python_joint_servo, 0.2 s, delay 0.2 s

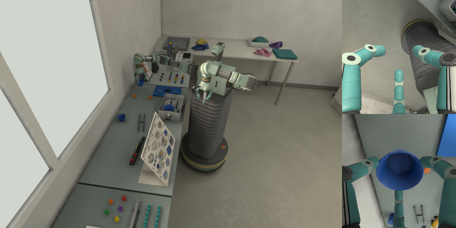R joints 106 99 -90 82 -144 133 28, 261 -698 153, 0 -1 -100, 8 100 -1, 78, tips 0 -46 147, 41 24 146, -41 23 146. L joints 122 25 -89 94 -105 127 -63, 440 93 344, 0 0 -100, 0 -100 0, 54, tips 0 35 146, 30 -17 146, -30 -17 146. Torso joints 324. Base. Camera 1548 558 1143, -65 -44 -63, -57 82 2
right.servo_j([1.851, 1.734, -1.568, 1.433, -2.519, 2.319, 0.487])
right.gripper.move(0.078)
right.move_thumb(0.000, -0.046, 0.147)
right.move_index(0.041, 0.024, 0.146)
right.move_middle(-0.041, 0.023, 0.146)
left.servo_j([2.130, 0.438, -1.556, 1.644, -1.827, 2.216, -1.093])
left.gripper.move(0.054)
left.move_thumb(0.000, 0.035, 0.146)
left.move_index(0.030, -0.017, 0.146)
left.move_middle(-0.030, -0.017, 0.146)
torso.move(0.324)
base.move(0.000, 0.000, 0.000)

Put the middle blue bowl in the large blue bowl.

right.servo_j([1.796, 1.686, -1.416, 1.799, -2.511, 2.519, 0.504])
right.gripper.move(0.064)
right.move_thumb(0.000, -0.037, 0.145)
right.move_index(0.029, 0.018, 0.144)
right.move_middle(-0.029, 0.017, 0.144)
left.servo_j([2.130, 0.437, -1.556, 1.643, -1.827, 2.216, -1.093])
